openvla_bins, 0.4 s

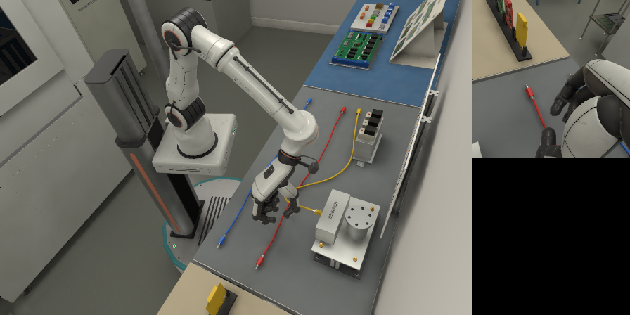R 135 188 988, 33 81 49, -94 34 6, 10, tips 24 44 155, 25 90 157, 9 62 105, -14 56 93, -31 56 84. Base. Camera 977, -16 -65 -74

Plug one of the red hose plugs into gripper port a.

103 163 135 167 181 192 20 128 128 128 128 128 128 128 128 128 128 128 128 128 128 128 128 128 128
